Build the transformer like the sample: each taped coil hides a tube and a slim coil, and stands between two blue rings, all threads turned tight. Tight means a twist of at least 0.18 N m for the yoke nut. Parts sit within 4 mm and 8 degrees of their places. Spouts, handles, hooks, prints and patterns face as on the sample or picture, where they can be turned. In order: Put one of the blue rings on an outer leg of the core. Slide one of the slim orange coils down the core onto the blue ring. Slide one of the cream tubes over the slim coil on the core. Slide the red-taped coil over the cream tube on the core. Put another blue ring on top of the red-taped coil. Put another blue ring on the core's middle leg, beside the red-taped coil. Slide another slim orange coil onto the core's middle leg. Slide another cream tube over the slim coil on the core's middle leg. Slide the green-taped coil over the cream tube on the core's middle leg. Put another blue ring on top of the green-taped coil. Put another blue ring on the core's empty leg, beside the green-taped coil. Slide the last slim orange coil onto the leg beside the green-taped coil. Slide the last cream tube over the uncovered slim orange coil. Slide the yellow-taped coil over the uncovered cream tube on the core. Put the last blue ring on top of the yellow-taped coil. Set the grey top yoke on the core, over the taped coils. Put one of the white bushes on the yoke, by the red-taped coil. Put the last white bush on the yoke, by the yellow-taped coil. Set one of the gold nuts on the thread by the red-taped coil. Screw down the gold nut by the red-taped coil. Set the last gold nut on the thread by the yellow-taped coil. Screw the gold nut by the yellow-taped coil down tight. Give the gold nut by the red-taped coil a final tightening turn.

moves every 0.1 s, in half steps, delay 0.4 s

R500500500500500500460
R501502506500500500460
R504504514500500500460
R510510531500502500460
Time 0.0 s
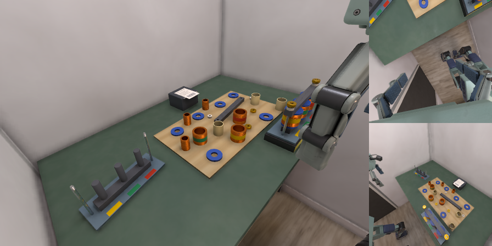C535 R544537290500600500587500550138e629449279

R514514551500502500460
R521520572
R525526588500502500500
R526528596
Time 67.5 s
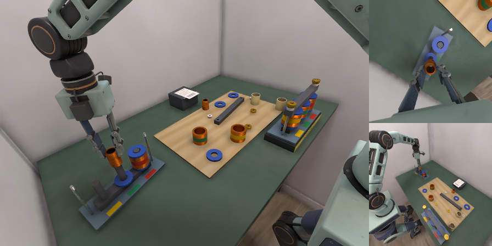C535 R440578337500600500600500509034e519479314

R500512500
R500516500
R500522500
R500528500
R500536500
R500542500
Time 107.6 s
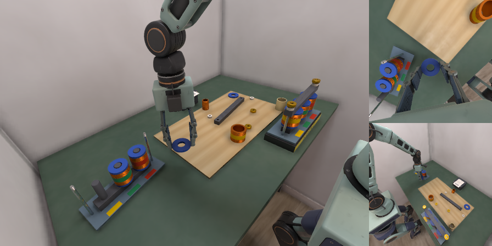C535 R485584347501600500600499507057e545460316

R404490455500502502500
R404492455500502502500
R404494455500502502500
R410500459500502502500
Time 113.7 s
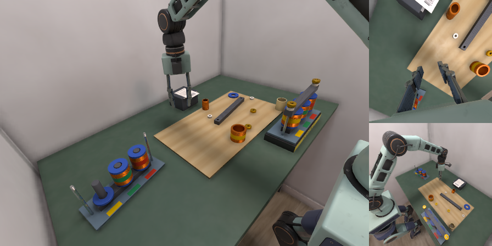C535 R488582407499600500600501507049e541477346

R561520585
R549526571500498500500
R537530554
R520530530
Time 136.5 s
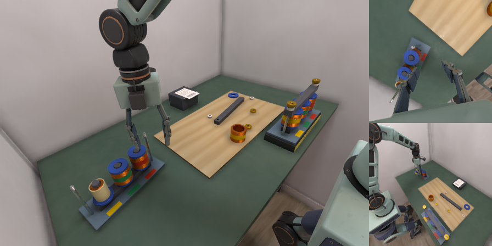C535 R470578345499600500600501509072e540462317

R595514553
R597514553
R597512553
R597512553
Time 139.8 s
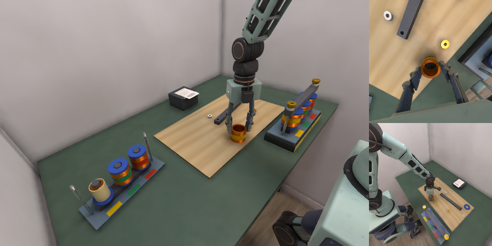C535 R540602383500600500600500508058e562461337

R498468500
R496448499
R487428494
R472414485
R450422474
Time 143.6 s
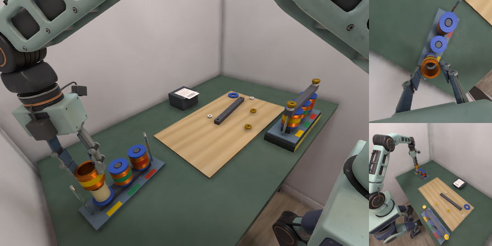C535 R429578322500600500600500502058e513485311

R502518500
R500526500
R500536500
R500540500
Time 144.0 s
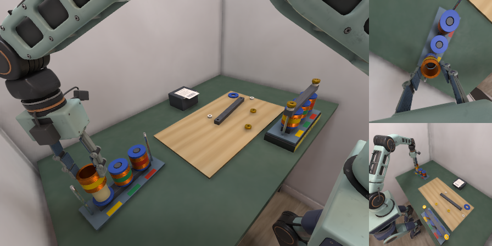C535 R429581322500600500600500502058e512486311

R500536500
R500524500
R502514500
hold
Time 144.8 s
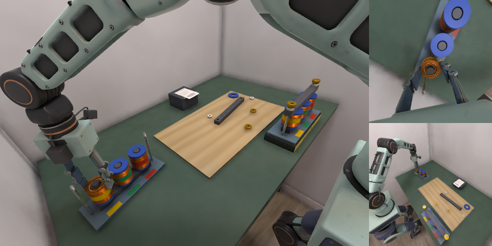C535 R429594323500600500600500502058e510491311

hold
R500500500
R500492500
R500478500
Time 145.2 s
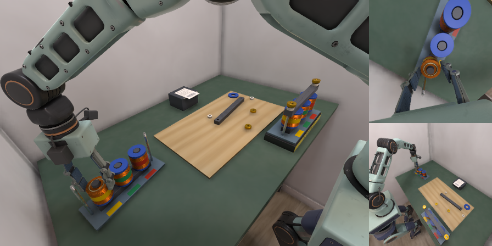C535 R429594323500600500600500502068e510491311

R502456502
R507438507
R519428524e530464516
R536428544500500500504
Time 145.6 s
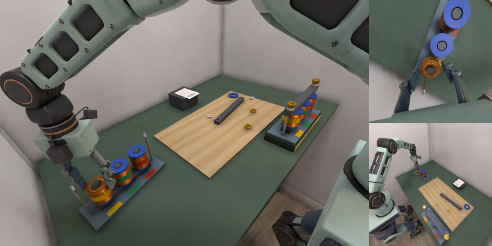C535 R429593323500600500600500502069e510491311

R552450562
R564474575502502498500
R566496580
R569504584502500500500
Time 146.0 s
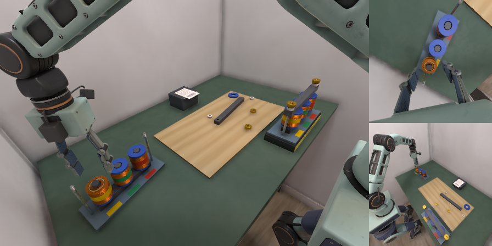C535 R432579326499600501600501502069e514485312

R569506584502500500500
R569504584504502500500
R569504582
R568504580
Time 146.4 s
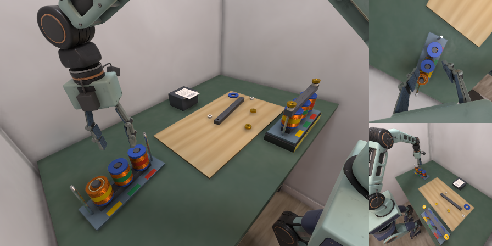C535 R446575343500600502600500501073e524475318

R569506584504500500500
R567506584
R569504582502502498500
R569506582502502498500
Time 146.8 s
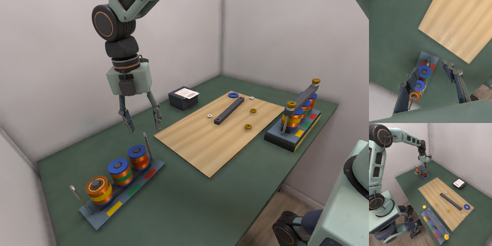C535 R462576361499600503600501501073e533470324

R569506582504502500500
R571506584
R569506582504500500500
R569506582
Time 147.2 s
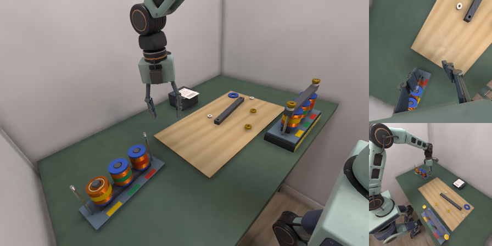C535 R477577380500600505600500500073e540468330

R569506582502502500500
R569506584504502500500
R567504582
R569504582
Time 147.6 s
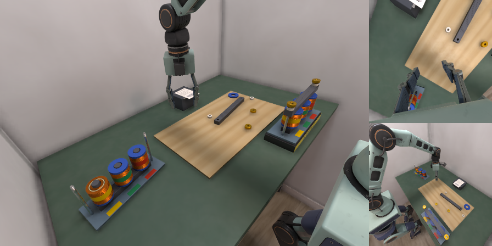C535 R492578398500600507600500500073e546468336

R569506584504502500500
R569506584
R569506582
R569506582504502500500
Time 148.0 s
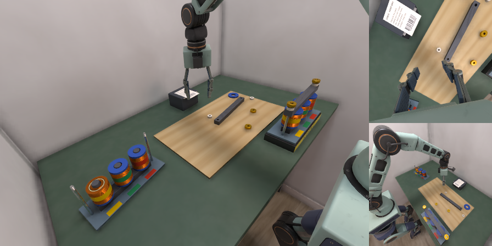C535 R507579416500600509600500499073e551470344

R569506584e532530544
R569506582504500500500
R571506582
R566506580504502501500
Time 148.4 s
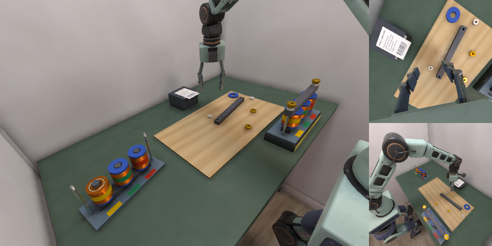C535 R523581435500599510600500498073e556475353

R569508582
R568516580504500500500
R562534575
R552550564
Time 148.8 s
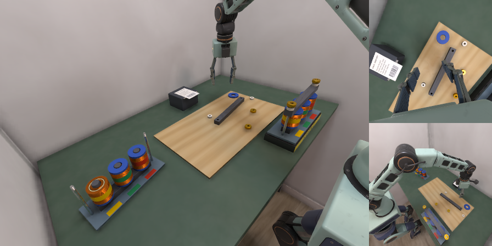C535 R538582453500599512600500497073e562483364

R534562544504502500500
R517562522
R505546509
R500528504
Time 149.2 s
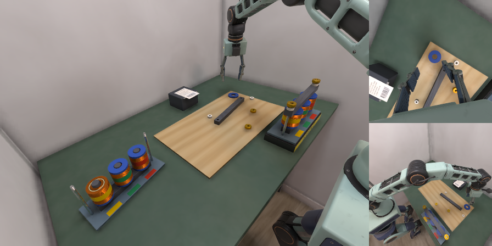C535 R552587470500599514600500497073e568498375

R500512500
R500504498
hold
hold
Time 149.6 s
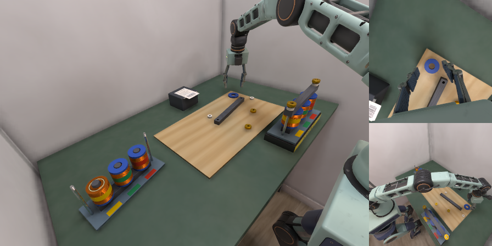C535 R556599475500599515600500496073e570509380

R500510500
R500522498
R500536498
R500542500
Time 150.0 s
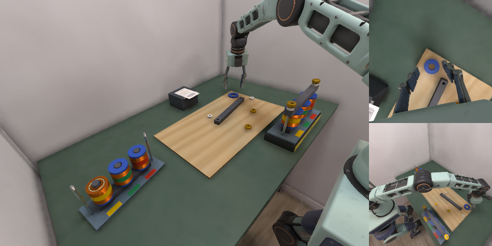C535 R556600474501599515600500496073e570509380

R502536500
R502524500
R500510500
hold
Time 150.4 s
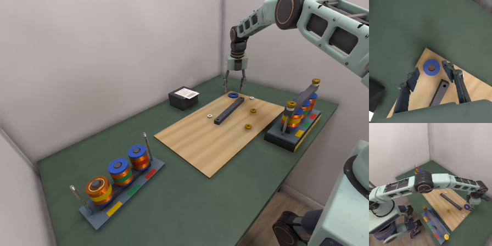C535 R556606474501599515600500496073e570511381

hold
R500498500500500500478
hold
R500500500
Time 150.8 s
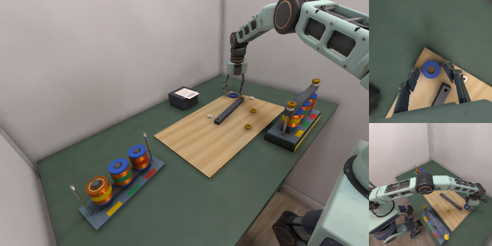C535 R556610474501599515600500496073e570514381

hold
hold
hold
R500498500
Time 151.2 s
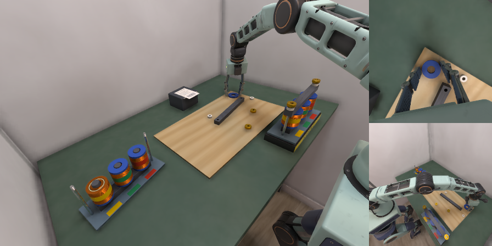C535 R556610474501599515600500496057e570513381

R500490500
R500478500
R498456498
R495436495
R483420480
R469416461
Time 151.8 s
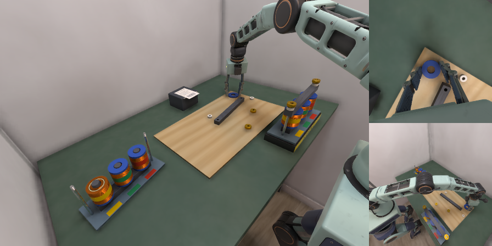C535 R556609474501599515600500496057e570513381

R451432444
R441454429
R434474421
R431484418498502500500
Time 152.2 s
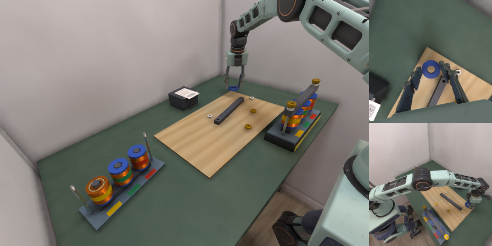C535 R555596472500599515600500496057e569504378

R429490416
R429490416
R431488418
R431488418
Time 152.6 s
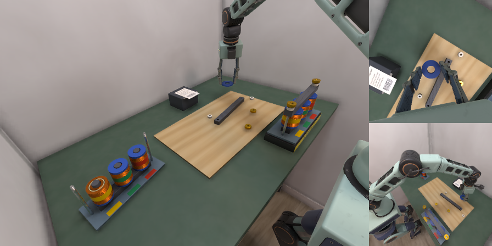C535 R542585458501599516600500496057e564487367

R429488418498502500500e480470456
R429490418
R431490418
R429490416
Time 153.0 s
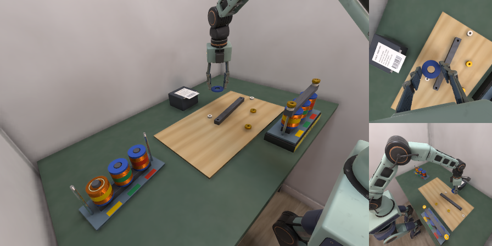C535 R527583439501599516600500495057e557476355

R431488416
R431488418498502500500
R429488418
R431490418
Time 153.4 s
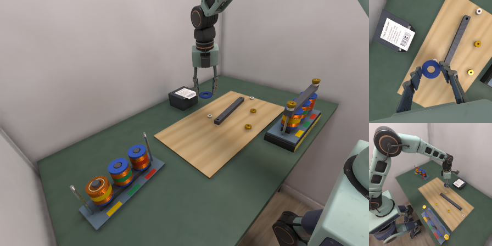C535 R511580421501599515600500494057e552470345

R431490418
R431490418
R429490418
R429490418500502500500
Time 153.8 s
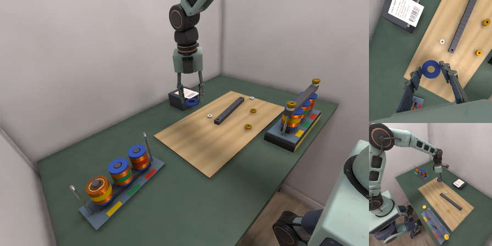C535 R496578402501599515600500493057e547466335

R431490416
R431490416
R431490418
R429490418
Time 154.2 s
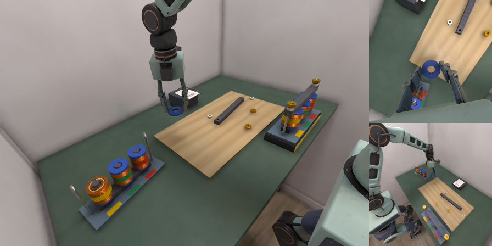C535 R480576384501599515600500493057e541465327

R429490418498502500500
R431490418
R431490418
R431490418
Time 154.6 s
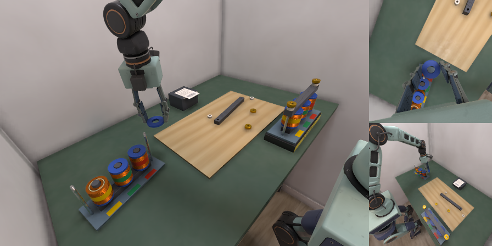C535 R465573366501599515600500492057e535467319

R429492418500500502500
R431500418
R436520423
R444544434500502500500e453552482
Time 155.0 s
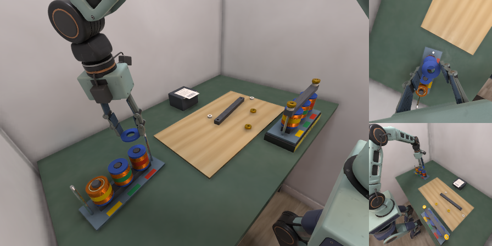C535 R450571347502599514600499491057e527471313

R462560456
R481562478
R493546493
R500528500
